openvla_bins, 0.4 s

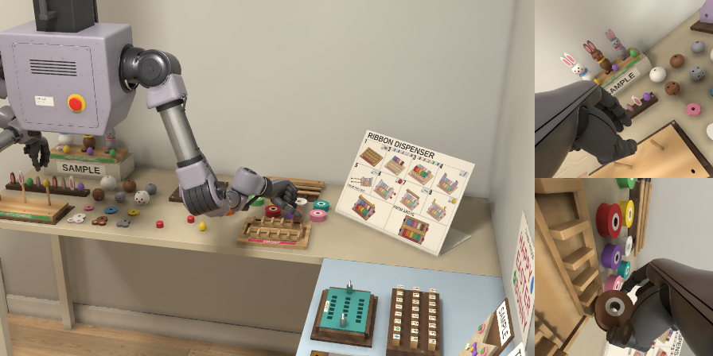R 100 102 2201, 80 59 5, 17 -31 93, 31, tips 15 15 124, 23 77 125, 5 45 63, -12 43 56, -28 40 51. L -759 -43 2279, 0 92 40, -21 39 -90, 20, tips 15 -30 125, 22 -65 126, 5 -64 125, -11 -40 67, -27 -37 59. Base. Camera 1849, 0 -92 -40

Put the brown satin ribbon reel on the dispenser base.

125 135 131 124 142 100 42 128 128 128 128 128 128 128 128 128 128 128 128 128 128 128 128 128 128 128 128 128 54 128 128 128 128 128 128 128 128 128 128 128 128 128 128 128 128 128 128
